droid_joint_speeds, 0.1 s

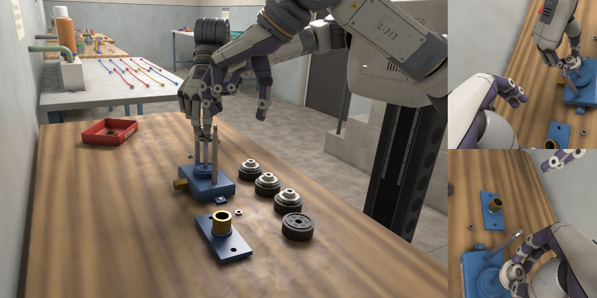R joints 71 22 -57 75 65 -71 0, 675 -51 899, 1 1 -100, 72 69 1, 17, tips 14 29 124, 24 64 126, 6 58 123, -10 43 56, -22 42 51. L joints 79 16 -40 55 70 -87 -30, 708 111 990, 0 0 -100, -53 84 0, 64, tips 15 -7 124, 24 -86 126, 6 -86 125, -10 -40 66, -21 -39 60. Torso joints 593. Base. Camera 1021 542 1136, -51 -77 -38, -84 55 3

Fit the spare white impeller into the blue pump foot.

[-0.16, 0.00, -0.02, -0.03, -0.02, 0.13, -0.10, 0.98, 0.000, 0.000, 0.000, 0.000, 0.000, 0.000, 0.000, 0.000, 0.000, 0.000, 0.000, 0.000, 0.000, 0.000, 0.000, 0.00, 0.00, 0.00, 0.00, 0.00, 0.00, 0.00, 0.34, 0.000, 0.000, 0.000, 0.000, 0.000, 0.000, 0.000, 0.000, 0.000, 0.000, 0.000, 0.000, 0.000, 0.000, 0.000, -0.001, 0.000, 0.000, 0.00]
